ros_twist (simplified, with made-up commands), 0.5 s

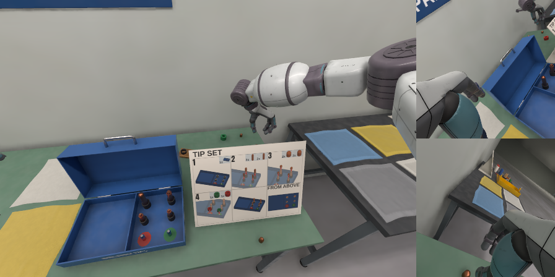R 791 -398 128, -4 -5 -100, -19 -98 5, 34, tips 21 30 153, 30 85 154, 6 86 154. L 487 496 357, 1 1 -100, -90 44 -1, 119, tips 22 14 152, 30 -130 154, 6 -130 154. Base. Head -10 42. Camera 199 -15 648, 73 -13 -67, -17 -98 0

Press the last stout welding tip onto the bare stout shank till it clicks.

right_twist: {linear: {x: -0.001, y: -0.001, z: -0.054}, angular: {x: 0.00, y: 0.00, z: 0.00}}
right_gripper: {position: 0.034}
right_thumb: {thumb_x: 0.000, thumb_y: 0.000, thumb_z: 0.000}
right_index: {index_x: 0.000, index_y: 0.000, index_z: 0.000}
right_middle: {middle_x: 0.000, middle_y: 0.000, middle_z: 0.000}
left_twist: {linear: {x: 0.000, y: 0.000, z: 0.000}, angular: {x: 0.00, y: 0.00, z: 0.00}}
left_gripper: {position: 0.119}
left_thumb: {thumb_x: 0.000, thumb_y: 0.000, thumb_z: 0.000}
left_index: {index_x: 0.000, index_y: 0.000, index_z: 0.000}
left_middle: {middle_x: 0.000, middle_y: 0.000, middle_z: 0.000}
cmd_vel: {linear: {x: 0.000, y: 0.000}, angular: {z: 0.000}}
head: {pan: 0.00, tilt: 0.00}
